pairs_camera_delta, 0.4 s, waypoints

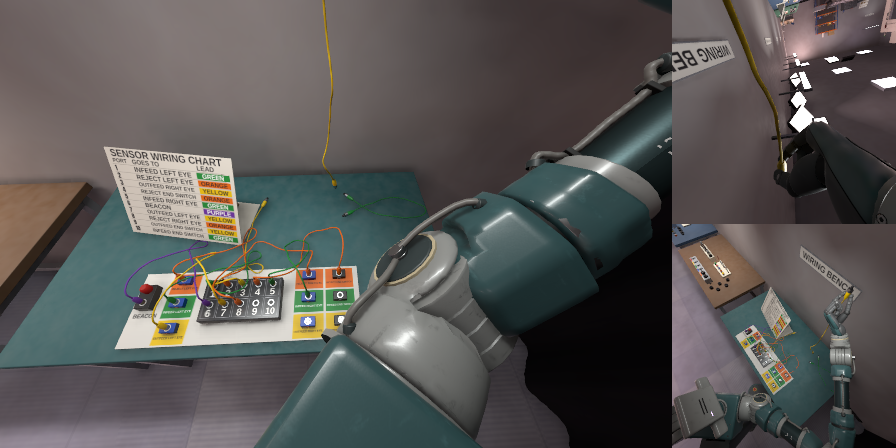R -33 -514 231, -26 -96 -13, -95 28 -16, 2, tips 14 36 124, 16 60 125, 7 45 63, -10 43 56, -22 42 50. Base. Head -53 55. Camera 706, 0 -57 -82

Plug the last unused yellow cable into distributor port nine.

position x=+1 y=+0 z=+1 grip=-2 thumb thumb_x=+2 thumb_y=+12 thumb_z=-4 index index_x=+1 index_y=-11 index_z=-4 middle middle_x=+0 middle_y=+0 middle_z=+0 ring ring_x=+0 ring_y=-1 ring_z=+0 little little_x=+1 little_y=+0 little_z=+0 | base forward=+0 left=+0 turn_left=+0.0 | head pan=+0.0 tilt=-0.1
